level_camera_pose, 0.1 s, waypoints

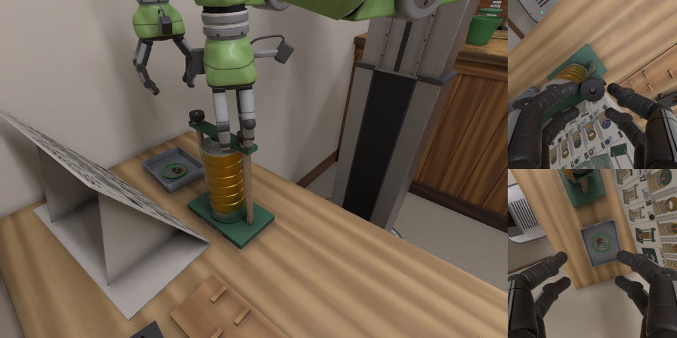R -188 202 589, 0 100 0, -88 0 -47, 60, tips 18 -38 147, 18 38 147, -18 38 147, -18 -38 147. L -37 223 391, 1 100 0, 14 0 -99, 36, tips 18 26 146, 18 -26 147, -18 -25 147, -18 25 147. Camera 464, -2 60 80, 100 3 0
R453551397500600500412500453060t500500500i500500500m500500500r500500500 L491556348501600500514500401036t500500500i500500500m500500500r500500500

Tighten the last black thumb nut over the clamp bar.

R453551397500600500412500453061r500499500 L492556346500600500563500422035t500502500i500499500
